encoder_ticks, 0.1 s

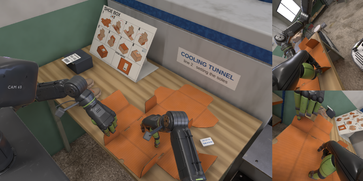R joints 55 23 -58 91 74 -71 -26, 474 0 17, -1 1 -100, 19 98 1, 50, tips 15 2 125, 15 91 126, 6 44 73, -9 40 65, -21 39 58. L joints 34 51 -38 132 76 -72 -27, 344 112 63, 17 -4 -98, -8 100 -6, 0, tips 15 -38 125, 17 -53 126, 6 -44 74, -10 -40 66, -21 -39 60. Torso joints 374. Base. Camera 49 -343 770, 53 52 -67, 70 -71 0
2673,2314,1387,3082,2886,1245,1756,50,15,2,125,15,91,126,6,44,73,-9,40,65,-21,39,58,2436,2624,1611,3552,2908,1226,1744,0,15,-38,125,17,-53,126,6,-44,74,-10,-40,66,-21,-39,60,374,0,0,2048

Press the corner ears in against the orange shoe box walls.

2666,2314,1381,3075,2882,1248,1750,53,15,0,125,15,94,126,6,44,72,-9,40,65,-21,39,58,2471,2603,1617,3504,2958,1207,1732,0,17,-54,118,20,-38,119,6,-44,71,-10,-40,63,-20,-39,57,374,0,0,2048
